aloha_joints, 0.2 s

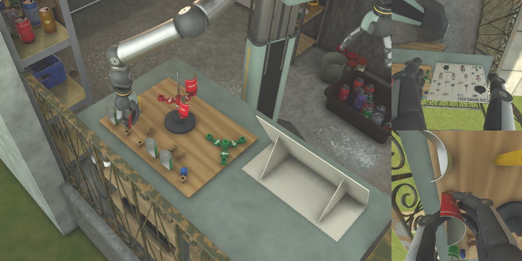R joints 69 59 134 58 62 4 34, 123 -782 84, 0 0 -100, -40 92 0, 0, tips 0 -7 144, 23 2 144, 0 8 147, -23 1 144. L joints 128 2 -110 94 -69 36 23, 481 -48 448, 0 0 -100, 93 37 0, 126, tips 0 76 145, 23 -74 147, 0 -74 147, -23 -74 147. Torso joints 888. Camera 1229 -950 1232, -62 25 -75, 38 92 0
[2.230, 0.040, -1.927, 1.633, -1.201, 0.636, 0.407, 1.00, 0.000, 0.076, 0.145, 0.023, -0.074, 0.147, 0.000, -0.074, 0.147, -0.023, -0.074, 0.147, 1.212, 1.025, 2.343, 1.016, 1.079, 0.076, 0.602, 0.00, 0.000, -0.007, 0.144, 0.023, 0.002, 0.144, 0.000, 0.008, 0.147, -0.023, 0.001, 0.144, 0.888]

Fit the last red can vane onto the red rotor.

[2.231, 0.041, -1.927, 1.633, -1.201, 0.637, 0.406, 1.00, 0.000, 0.076, 0.145, 0.023, -0.074, 0.147, 0.000, -0.074, 0.147, -0.023, -0.074, 0.147, 1.327, 0.951, 2.144, 1.189, 1.176, 0.017, 0.508, 0.00, 0.000, -0.001, 0.141, 0.023, 0.001, 0.144, 0.000, -0.002, 0.143, -0.023, 0.001, 0.144, 0.887]
